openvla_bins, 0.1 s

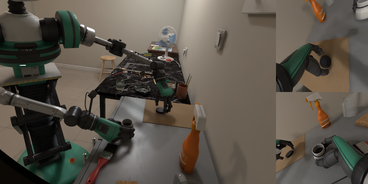R -47 152 701, 56 21 80, 72 37 -60, 49, tips 15 12 124, 23 75 125, 6 76 125, -10 43 56, -22 42 51. L 124 81 889, -8 90 43, -47 -41 78, 64, tips 15 -7 125, 24 -86 126, 6 -86 125, -10 -40 62, -21 -39 56. Camera 479, 8 -90 -44

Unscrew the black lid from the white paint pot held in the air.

128 129 129 128 128 128 90 127 123 130 129 130 128 129 130 129 128 128 128 128 128 128 127 114 123 128 128 128 170 128 128 128 128 128 128 129 128 128 128 128 128 128 128 128
